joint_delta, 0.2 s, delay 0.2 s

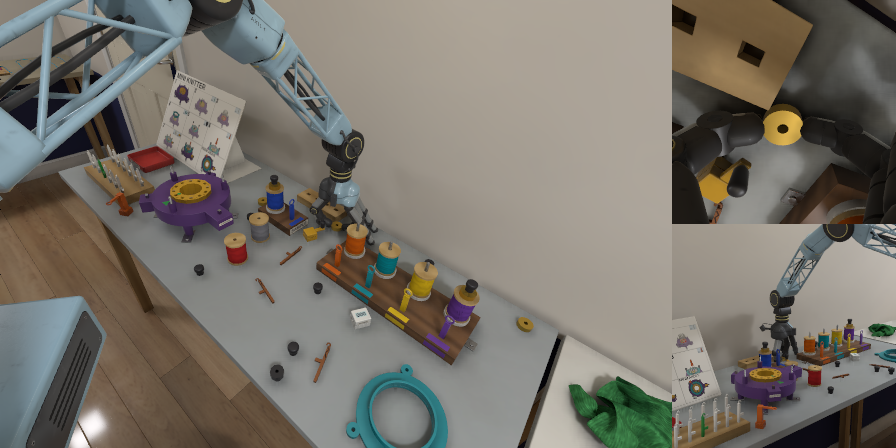R joints 29 66 -22 79 30 41 57, 629 -541 8, -1 -2 -100, -49 -87 3, 28, tips 0 -28 158, 30 110 169, 0 24 160, -30 111 168. Torso joints 578. Base. Camera -113 -321 645, 75 -22 -63, -22 -97 8

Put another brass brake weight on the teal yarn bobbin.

R499446493522488535493485t500505498i500498501m500493497r500493504 B500500500
